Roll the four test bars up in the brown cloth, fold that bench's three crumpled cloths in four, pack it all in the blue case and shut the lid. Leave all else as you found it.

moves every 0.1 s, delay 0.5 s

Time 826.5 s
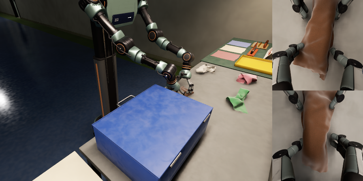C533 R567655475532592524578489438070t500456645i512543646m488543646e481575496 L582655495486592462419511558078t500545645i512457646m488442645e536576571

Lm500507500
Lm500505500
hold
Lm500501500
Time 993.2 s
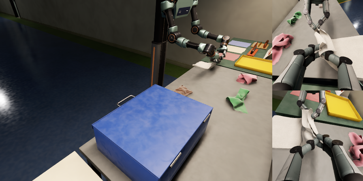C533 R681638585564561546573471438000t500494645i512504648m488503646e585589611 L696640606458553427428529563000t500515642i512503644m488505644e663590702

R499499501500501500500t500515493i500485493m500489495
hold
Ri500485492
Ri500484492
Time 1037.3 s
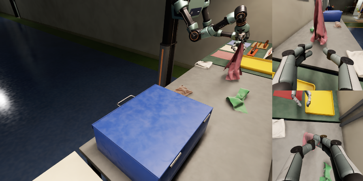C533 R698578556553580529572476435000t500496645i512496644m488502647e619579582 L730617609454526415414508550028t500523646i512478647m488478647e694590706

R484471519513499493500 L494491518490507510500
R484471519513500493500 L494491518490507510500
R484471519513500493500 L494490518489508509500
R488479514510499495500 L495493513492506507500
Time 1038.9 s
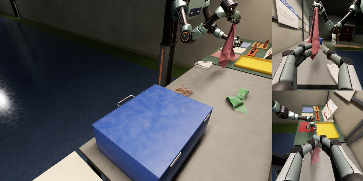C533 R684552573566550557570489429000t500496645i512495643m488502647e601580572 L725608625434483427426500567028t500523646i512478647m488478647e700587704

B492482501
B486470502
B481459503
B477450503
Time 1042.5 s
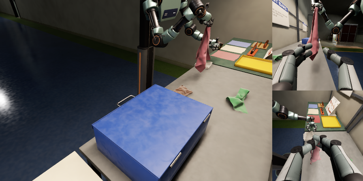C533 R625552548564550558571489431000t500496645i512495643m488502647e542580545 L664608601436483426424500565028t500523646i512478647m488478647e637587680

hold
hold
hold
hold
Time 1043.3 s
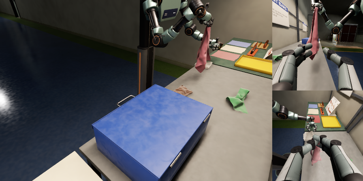C533 R625552548564550558571489431000t500496645i512495643m488502647e542580545 L664608601436483426424500565028t500523646i512478647m488478647e637587680

hold
hold
hold
hold
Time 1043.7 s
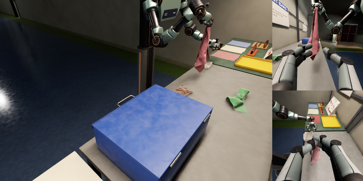C533 R625552548564550558571489431000t500496645i512495643m488502647e542580545 L664608601436483426424500565028t500523646i512478647m488478647e637587680

hold
hold
hold
hold
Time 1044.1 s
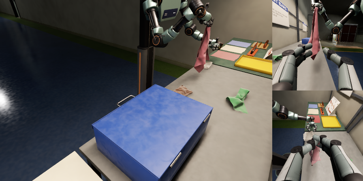C533 R625552548564550558571489431000t500496645i512495643m488502647e542580545 L664608601436483426424500565028t500523646i512478647m488478647e637587680

hold
hold
hold
hold
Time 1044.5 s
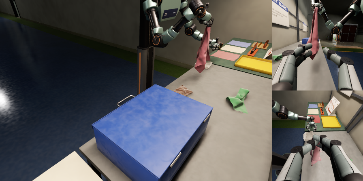C533 R625552548564550558571489431000t500496645i512495643m488502647e542580545 L664608601436483426424500565028t500523646i512478647m488478647e637587680

hold
hold
hold
hold
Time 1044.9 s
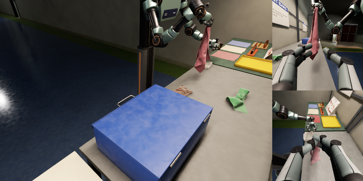C533 R625552548564550558571489431000t500496645i512495643m488502647e542580545 L664608601436483426424500565028t500523646i512478647m488478647e637587680

R499499501496497496500 L497500499t500504500i500497500m500497500
R499499502492494492500 L496501497
R499499502490492490500 L496502496t500503500m500497500
R499499502490492490500 L496502496
R500500502490492490500 L496501496
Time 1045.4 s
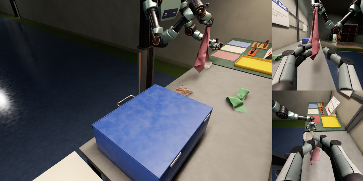C533 R625552548564550558571489431000t500496645i512495643m488502647e542580545 L664608601436483426424500565028t500523646i512478647m488478647e637587680

R500500502489492490500 L496501496
R499499502489492490500m500475485 L496502496
R499499502490492490500 L496502496
R499499501490492491500 L496502496
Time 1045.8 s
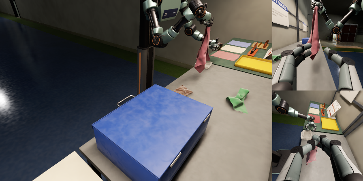C533 R625552549565549558575471441000t500496645i512495643m488502647e542580545 L663609600436483426424500565034t500527646i512475647m488475647e637588678

R500499501490492491500 L496501496
R500499502490492490500 L496501496
R500500502490492490500 L496501496
R499499502490492490500 L496502496
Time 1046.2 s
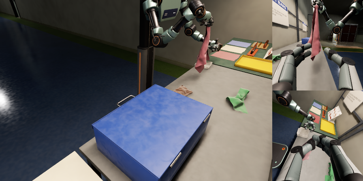C533 R626552549565549558576452455000t500496645i512494643m488502647e542581546 L662611598436482426424500565035t500527646i512475647m488475647e636588677

R499499502489492490500 L496502496
R499499502490493491500 L496502496
R500499502490492490500 L496501496
R500499502490492490500i500488492 L496501496
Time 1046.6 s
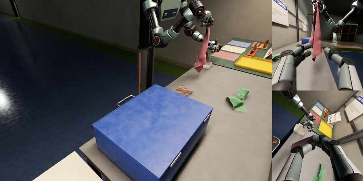C533 R626552549565548559572437472000t500496645i512492642m488502647e542581546 L661612596436483426424500565035t500527646i512475647m488475647e635588675

R500499502489492490500 L496502496
R499499502489492490500 L495502496
R499499502490492490500 L495502496
R499499501490492490500 L495502496
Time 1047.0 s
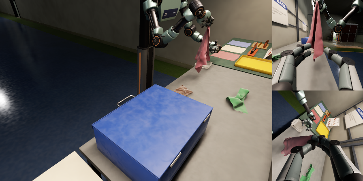C533 R626552550565548559565424490000t500496645i512492642m488502647e542581546 L659613594436483426424500565035t500527646i512475647m488475647e635588674

R499500501490493491500 L496501496
R500499502489492491500 L496501496
R500499502490492491500 L496501497
R500499502490492490500 L496502497
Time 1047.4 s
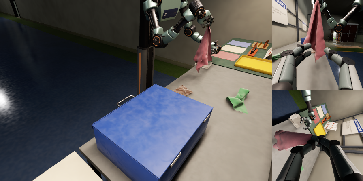C533 R626552550565547559553416509000t500496645i512491641m488502647e542581547 L658614592436482426424500565035t500527646i512475647m488475647e634589672

R499500502490492490500 L496502496
R499499502489492490500 L496502496
R499499502490493491500 L496501496
R500499502494495494500 L498500498
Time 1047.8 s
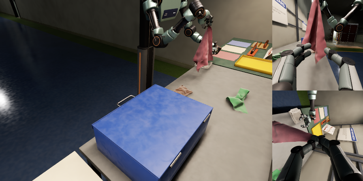C533 R627552551565547559539412527000t500497645i512491641m488502647e543581547 L657615590436483426424500565035t500527646i512475647m488475647e634589671

hold
hold
L499499501
hold
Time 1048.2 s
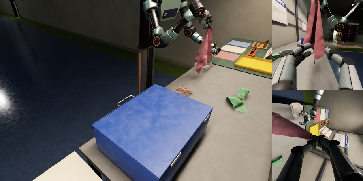C533 R627552551565547560523413544000t500498645i512491641m488502647e543582548 L655616588436483426424500565035t500527646i512475647m488475647e633589669

hold
hold
hold
hold
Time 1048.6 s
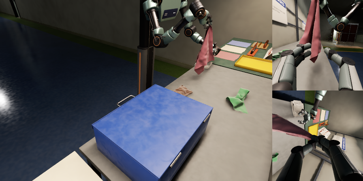C533 R627552551565547560520413546000t500498644i512491641m488502647e544582548 L655616588436483426424500565035t500527646i512475647m488475647e634588669

hold
hold
hold
hold
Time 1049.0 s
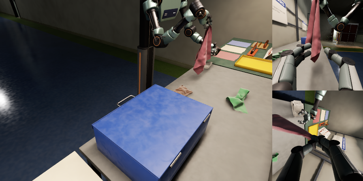C533 R627552551565547560520413546000t500498644i512491641m488502647e544582548 L655616588436483426424500565035t500527646i512475647m488475647e633588669

hold
hold
hold
hold
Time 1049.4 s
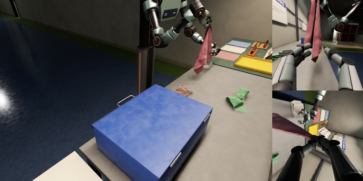C533 R627552551565547560520413546000t500498644i512491641m488502647e544582548 L655616588436483426424500565035t500527646i512475647m488475647e633588669

hold
hold
hold
hold
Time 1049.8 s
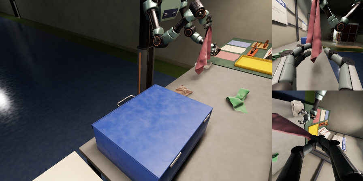C533 R627552551565547560520413546000t500498644i512491641m488502647e544582548 L655616588436483426424500565035t500527646i512475647m488475647e633588669

hold
hold
hold
hold
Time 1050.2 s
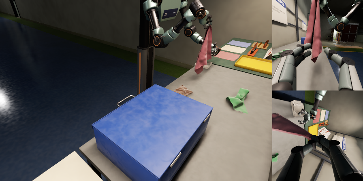C533 R627552551565547560520413546000t500498644i512491641m488502647e544582548 L655616588436483426424500565035t500527646i512475647m488475647e633588669

hold
hold
hold
hold
